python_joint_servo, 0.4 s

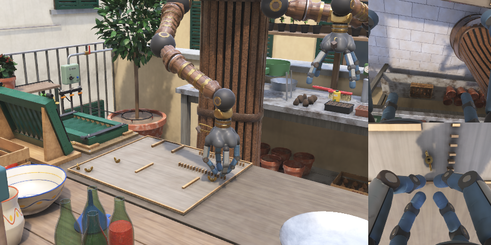R joints -7 70 -102 55 80 -69 -55, 685 188 68, 0 0 -100, -51 86 0, 25, tips 0 -22 179, 23 0 179, 0 22 179, -23 0 179. L joints 105 82 -83 131 88 -101 155, 396 550 404, 0 0 -100, 63 -77 0, 195, tips 0 110 179, 110 0 179, 0 -110 179, -110 0 179. Torso joints 553. Base. Camera 2086 582 728, -89 -35 -31, -37 93 1
right.servo_j([-0.129, 1.220, -1.782, 0.952, 1.391, -1.202, -0.958])
right.gripper.move(0.025)
right.move_thumb(0.000, -0.022, 0.179)
right.move_index(0.023, 0.000, 0.179)
right.move_middle(0.000, 0.022, 0.179)
right.move_ring(-0.023, 0.000, 0.179)
left.servo_j([1.829, 1.425, -1.440, 2.281, 1.539, -1.766, 2.697])
left.gripper.move(0.195)
left.move_thumb(0.000, 0.110, 0.179)
left.move_index(0.110, 0.000, 0.179)
left.move_middle(0.000, -0.110, 0.179)
left.move_ring(-0.110, 0.000, 0.179)
torso.move(0.553)
base.move(0.000, 0.000, 0.000)

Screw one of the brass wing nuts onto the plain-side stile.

right.servo_j([-0.071, 1.213, -1.797, 1.020, 1.371, -1.194, -1.008])
right.move_thumb(0.000, -0.022, 0.178)
right.move_ring(-0.023, -0.001, 0.179)
left.servo_j([1.828, 1.425, -1.440, 2.282, 1.540, -1.767, 2.699])
